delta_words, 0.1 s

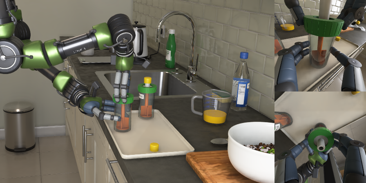R -31 374 1264, -1 100 0, -18 0 -98, 58, tips 0 -37 144, 12 38 146, -12 39 146. L -38 445 1264, 91 17 -37, -38 0 -93, 50, tips 0 33 145, 12 -34 146, -12 -34 146. Camera 501, 1 27 96, 100 -4 0

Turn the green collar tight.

R up 1 away 1 cw 6 close 15t500536488i500469492m500469492 L right 0 tipaway 0 close 15t500466488i500530490m500531490
